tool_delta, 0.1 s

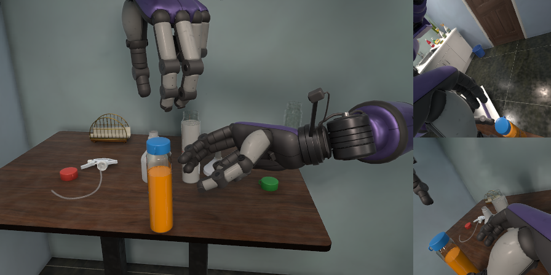R -14 324 634, -84 43 -33, -36 0 93, 87, tips 27 25 217, 41 138 220, 11 138 219, -17 70 116, -37 68 105. L -93 132 601, 0 100 0, -62 -1 78, 87, tips 27 -25 218, 41 -138 219, 11 -138 219, -17 -71 116, -37 -68 104. Camera 451, 1 36 93, 100 -2 0

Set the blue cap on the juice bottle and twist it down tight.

R500500499500501500501t500500500i500500500m500500500r500500500l500500500 L500500500500500500501t500500500i500500500m500501500r500500499l500500500
